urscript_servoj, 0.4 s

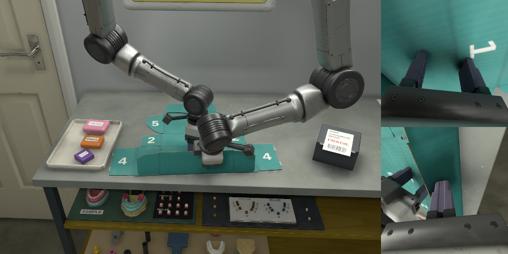R joints -3 21 -106 99 -37 -86 14, 4 -33 59, 48 5 -87, -87 -9 -49, 0. L joints 29 12 -117 93 22 -70 1, 114 3 15, 0 0 -100, 95 -33 0, 56. Torso joints 721. Base. Camera -780 -22 704, 82 5 -57, 5 -100 0
servoj([-0.0475, 0.3709, -1.8492, 1.7325, -0.6462, -1.5041, 0.2489]) # right
rq_move(255) # right
servoj([0.4998, 0.2083, -2.0379, 1.6156, 0.3758, -1.2244, 0.0248]) # left
rq_move(103) # left
set_torso([0.721])
set_base([0.000, 0.000, 0.0000])

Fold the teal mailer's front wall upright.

servoj([0.0060, 0.3683, -1.7889, 1.7113, -0.5070, -1.4207, 0.1975]) # right
rq_move(254) # right
servoj([0.4947, 0.2031, -2.0394, 1.5889, 0.3759, -1.2058, 0.0188]) # left
set_torso([0.720])
set_base([0.000, 0.000, -0.0003])
